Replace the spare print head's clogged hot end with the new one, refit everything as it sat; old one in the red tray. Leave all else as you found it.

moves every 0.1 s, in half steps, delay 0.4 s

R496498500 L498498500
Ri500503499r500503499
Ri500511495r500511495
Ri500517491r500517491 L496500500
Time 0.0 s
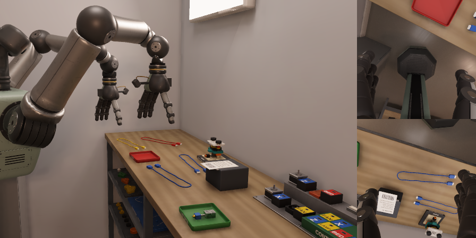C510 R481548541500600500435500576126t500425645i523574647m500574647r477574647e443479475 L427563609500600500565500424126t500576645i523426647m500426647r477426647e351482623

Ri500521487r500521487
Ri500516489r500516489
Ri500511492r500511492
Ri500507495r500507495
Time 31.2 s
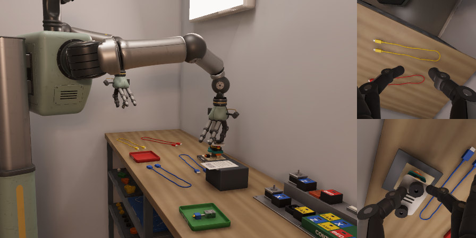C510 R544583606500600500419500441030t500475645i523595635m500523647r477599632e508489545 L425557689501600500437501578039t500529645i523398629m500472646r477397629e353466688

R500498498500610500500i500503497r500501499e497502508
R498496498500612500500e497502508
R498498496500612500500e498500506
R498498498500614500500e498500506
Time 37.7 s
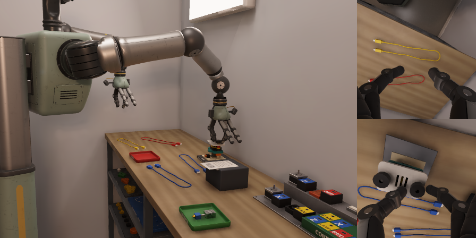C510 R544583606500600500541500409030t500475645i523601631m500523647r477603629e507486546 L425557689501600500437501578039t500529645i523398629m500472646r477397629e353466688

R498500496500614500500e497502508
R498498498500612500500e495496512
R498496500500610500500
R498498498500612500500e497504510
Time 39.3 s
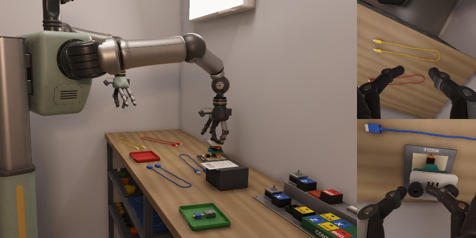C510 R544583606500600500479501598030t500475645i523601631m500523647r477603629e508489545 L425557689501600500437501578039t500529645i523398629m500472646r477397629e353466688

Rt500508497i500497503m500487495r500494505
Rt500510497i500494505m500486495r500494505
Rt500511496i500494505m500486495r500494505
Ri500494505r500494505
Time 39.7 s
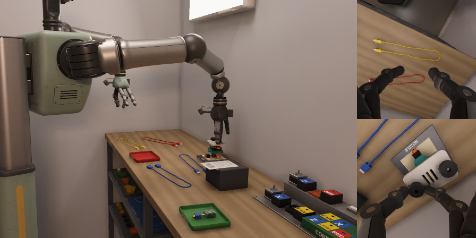C510 R544583606500600500534500594023t500479645i523600631m500519646r477603629e509489544 L425557689501600500437501578039t500529645i523398629m500472646r477397629e353466688

R496496498i500495504r500494505
Rr500494504
R498496500
Ri500499501r500497502
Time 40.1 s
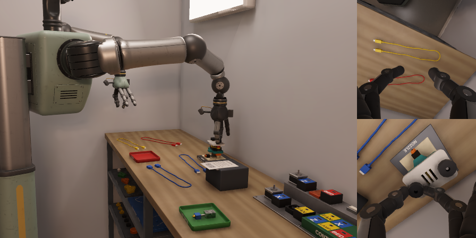C510 R544583606500600500534500594020t500480645i523594637m500517646r477596635e508489544 L425557689501600500437501578039t500529645i523398629m500472646r477397629e353466688

Rr500496503
hold
R496496500500468500500r500499501
R496496500500422500500r500502499e493484512
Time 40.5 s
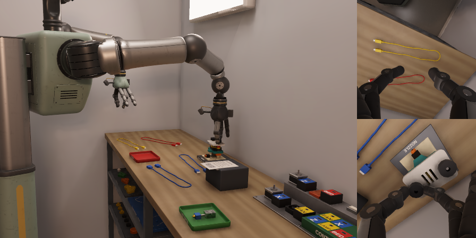C510 R544583606500600500534500594019t500480645i523590640m500517646r477589640e508489544 L426557689500600500437501578039t500529645i523398629m500472646r477397629e353466688

R498496500500394500500
R498496498500386500500
R498496498500388500500
R498496498500388500500
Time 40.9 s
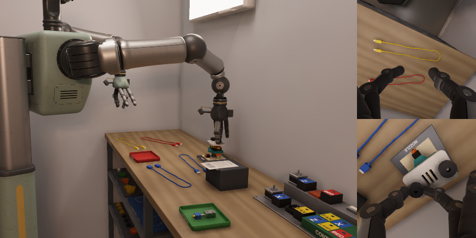C510 R544583606500600500518500598019t500480645i523588641m500517646r477587642e508488545 L426557689500600500437501578039t500529645i523398629m500472646r477397629e353466688

R498496498500388500500e495496510
R498496498500388500500e500508504
R498496498500388500500
R498496500500388500500e498504506
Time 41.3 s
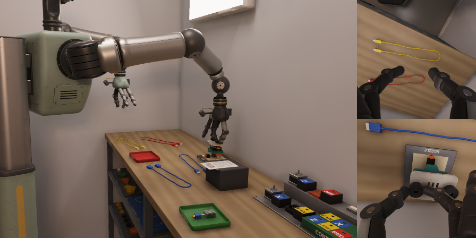C510 R544583606500600500439500579019t500480645i523588641m500517646r477589640e507483546 L425557689501600500437501578039t500529645i523398629m500472646r477397629e353466688

R498496500502386498500e500506504
R498496498502388500500e498500506
R498496498500388500500e495498510
R498496500500386498500e497504512
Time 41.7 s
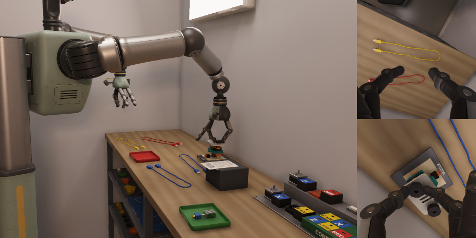C510 R544583606500600499400500508019t500480644i523588641m500517646r477589640e507483546 L426557689501600500437501578039t500529645i523398629m500472646r477397629e353466688

R498496500500388498500e500508506
R498496500500386500500e498504506
R498496498500386500500e497504510
R498496500502388500500e500506506
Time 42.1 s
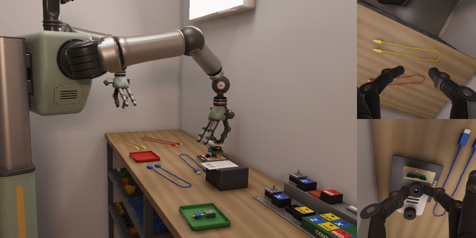C510 R544583606500600500427500432019t500480644i523588641m500518646r477589640e507483546 L425557689500600500437501578039t500529645i523398629m500472646r477397629e353466688

R498496500502390500500e500506506
R498496500500388500500t500508497m500486495e498504506
R498496500500388500500t500504499m500493498
R498496500502390500500t500499500i500501500m500500501
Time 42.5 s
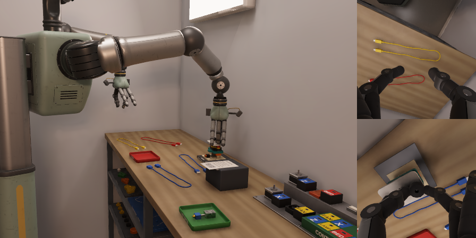C510 R544583606500600499503499400019t500481644i523588641m500518646r477589640e507483546 L426557689500600500437501578039t500529645i523398629m500472646r477397629e353466688

R498496498502420500500m500501500
R498498498500466500500t500499500
Rt500499500m500500499
Rt500498500m500501499
